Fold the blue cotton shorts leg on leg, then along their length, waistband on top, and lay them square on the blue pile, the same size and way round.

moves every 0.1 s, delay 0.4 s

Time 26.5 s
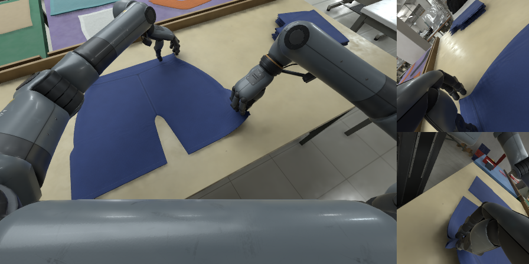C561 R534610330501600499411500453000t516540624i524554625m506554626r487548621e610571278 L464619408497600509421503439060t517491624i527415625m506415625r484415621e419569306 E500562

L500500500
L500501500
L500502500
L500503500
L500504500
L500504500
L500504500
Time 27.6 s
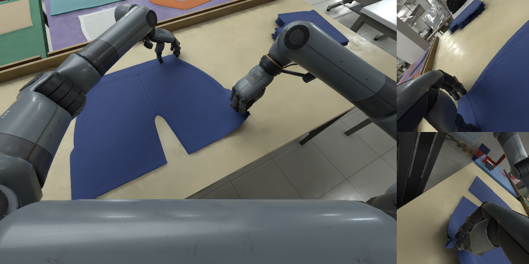C561 R534610330501600499411500453000t516540625i524554625m506554626r487548621e610571278 L464621409497600509421503439061t517492624i527415625m506415625r484415621e420570306 E500562

hold
hold
L499505500
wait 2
L499504500t501497501m500501500r500504500
L498504499t501489500i500504500m500503500r500505500
Lt502478498i499510499m500506499
L498505499t503467494i499517498m500509498
L498505499t503467492i499518497m500511498r500505500
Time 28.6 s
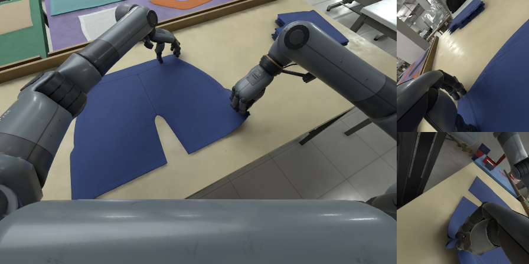C561 R534610330501600500411500453000t516540624i524554625m506554626r487548621e610571278 L464621409497600509421503439061t516492623i527415625m506415625r484415621e421570307 E500562

L498503499t502478494i499514498m500511499r501509500
L499502499t500493499m500509500r501511500
L498502498t499504502i500502500r501510500
L498503498t499506503
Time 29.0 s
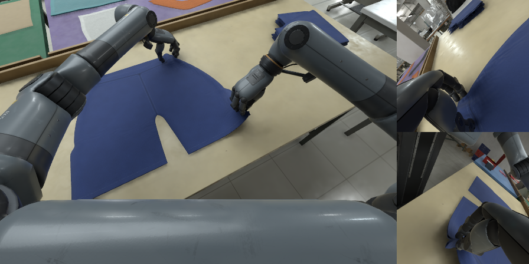C561 R534610330501600500411500453000t516540624i524554625m506554626r487548621e610571278 L463621408497600509421503439037t517476622i526424624m506420624r484420621e420570306 E500562

L497503499t499511504i500497501m500499501r500501500
L497503499t499514504i500495502m500498501r500498500
L497504498t499515504i500495502m500498501r500497500
L496505498t499511503i500499501m500501501r500500499
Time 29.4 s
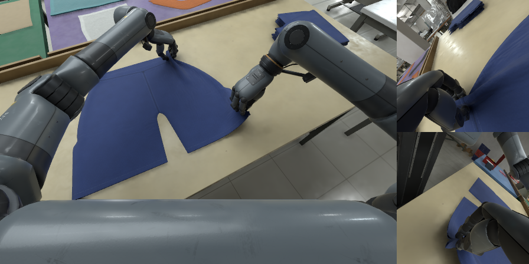C561 R534610330501600499411500453000t516540624i524554625m506554626r487548621e610571278 L463622408497600509421503439009t518459619i525436623m506432623r485431621e419571305 E500562

Lt499510502r500501500
L496506499t500504502i500504500m500504500r500504500
L496505498t501495499i500506499m500502499r500505500
L495505498t502483495i499512497m500505498r500505500
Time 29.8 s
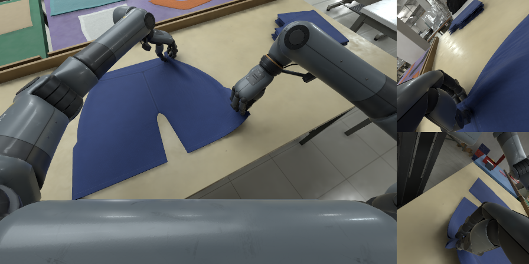C561 R534610330501600500411500453000t516540624i524554625m506554626r487548621e610571278 L462622407497600510421504439019t517467622i525432624m506431624r485431621e418571305 E500562

L496505498t503473489i499517494m500508497r500504500
L498504499500500500500m500508497
L498504499i499513495m500507498r500503500
L497504498t503481491i499514495
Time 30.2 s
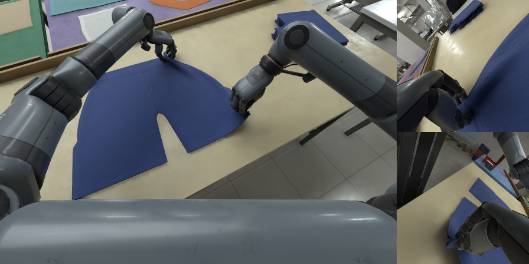C561 R534610330500600499411500453000t516540625i524554625m506554626r487548621e610571278 L462621407497600509421503439017t517467622i525434625m506433625r486434621e417571305 E500562

L496504498m500507498r500502500
Lt503481491i499515495m500507498r500502500
L496505498t503481491
Li499516494m500507497
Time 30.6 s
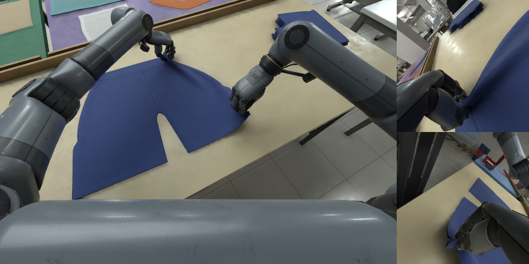C561 R534610330501600499411500453000t515540624i524554625m506554626r487548621e610571278 L461622406497599510421504439003t517458620i525439623m506437623r486438621e416572304 E500562

Lt503480491m500508497r500501500
L497505499i499517494
Lr500501500
Lr500501500
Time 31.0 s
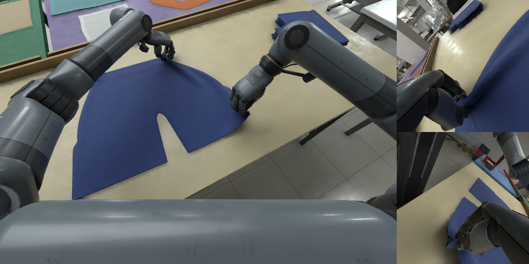C561 R534610330501600499411500453000t515540624i524554625m506554626r487548621e610571278 L461622406498599510421504439003t517457620i525438624m506438624r486441621e415572303 E500562

Lt503480490
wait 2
R499495500 L498502499
R498489499 L499499499498501501500
R497484497 L499495500i499518494m500509497
R496482496 L499492500500501501500
R495480495 L498490499r500501500
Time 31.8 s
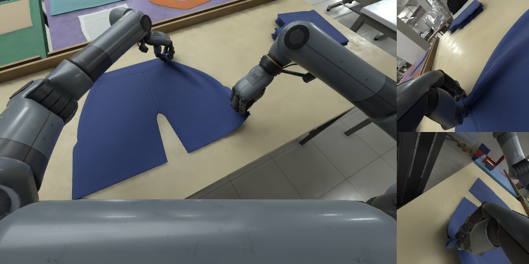C561 R534610330501600499411500453000t515540625i524554625m506554626r487548621e610571278 L460622406498599510421504439002t517456620i525438624m506437624r486442621e415572303 E500562

R494478495500501500500 L498488498500501500500t503479490i498518493m500509497
R492476494 L497487498500502500500r500501500
R490475493 L495487499500502500500t503478489
R488473491500501501500 L494487498i498519493r500501500
